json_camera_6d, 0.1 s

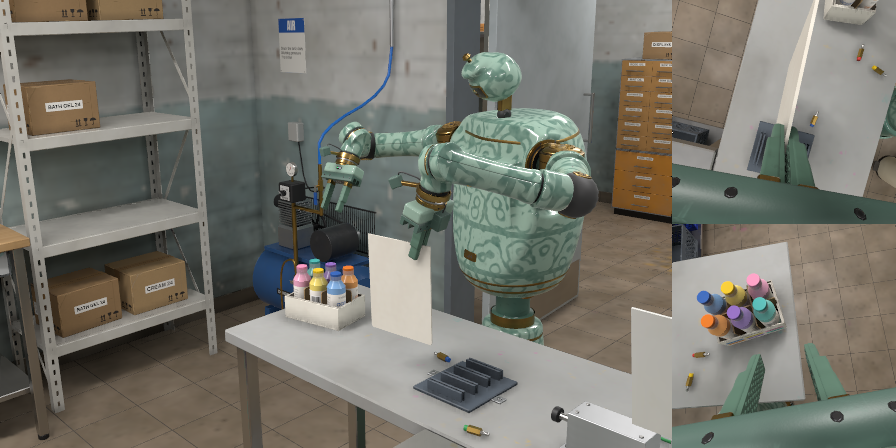R -11 -50 2103, -31 94 -15, -75 -15 64, 44. L 167 59 1561, -19 86 48, 69 -23 68, 2. Base. Camera 765, -3 -96 -26
{"right": {"position": [-0.011, -0.050, 2.103], "rotation": [-0.580, -0.312, -0.752, -0.752, -0.150, 0.642], "gripper": 0.044}, "left": {"position": [0.167, 0.059, 1.561], "rotation": [-0.694, -0.465, 0.550, 0.695, -0.229, 0.682], "gripper": 0.002}, "base": [0.000, 0.000, 0.000]}

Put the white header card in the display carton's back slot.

{"right": {"position": [-0.011, -0.050, 2.104], "rotation": [-0.580, -0.313, -0.752, -0.752, -0.149, 0.642], "gripper": 0.044}, "left": {"position": [0.138, 0.042, 1.602], "rotation": [-0.703, -0.464, 0.539, 0.683, -0.229, 0.694], "gripper": 0.000}, "base": [0.000, 0.000, 0.000]}
